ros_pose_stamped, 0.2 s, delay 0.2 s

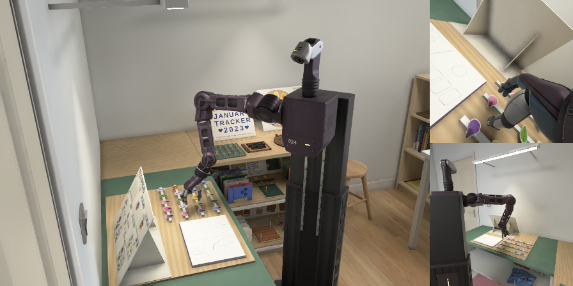R 255 -445 887, 4 4 -100, 86 -52 2, 51, tips 13 8 105, 20 72 106, 5 71 105, -9 34 56, -18 33 50. Base. Camera 1459 546 1819, -75 -53 -39, -57 82 -3
pose: {position: {x: 0.2555, y: -0.4451, z: 0.8866}, orientation: {x: -0.870, y: -0.492, z: -0.030, w: 0.008}}
gripper: {position: 0.0508}
thumb: {thumb_x: 0.0126, thumb_y: 0.0082, thumb_z: 0.1047}
index: {index_x: 0.0196, index_y: 0.0722, index_z: 0.1056}
middle: {middle_x: 0.0054, middle_y: 0.0711, middle_z: 0.1051}
ring: {ring_x: -0.0086, ring_y: 0.0342, ring_z: 0.0556}
little: {little_x: -0.0177, little_y: 0.0327, little_z: 0.0497}
base: {forward: 0.0000, left: 0.0000, turn_left: 0.000}

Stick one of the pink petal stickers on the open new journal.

pose: {position: {x: 0.2709, y: -0.4520, z: 0.8573}, orientation: {x: -0.904, y: -0.427, z: -0.031, w: 0.005}}
gripper: {position: 0.0524}
thumb: {thumb_x: 0.0127, thumb_y: 0.0068, thumb_z: 0.1047}
index: {index_x: 0.0197, index_y: 0.0713, index_z: 0.1056}
middle: {middle_x: 0.0054, middle_y: 0.0721, middle_z: 0.1051}
ring: {ring_x: -0.0086, ring_y: 0.0343, ring_z: 0.0557}
little: {little_x: -0.0182, little_y: 0.0326, little_z: 0.0494}
base: {forward: -0.0001, left: 0.0001, turn_left: 0.000}
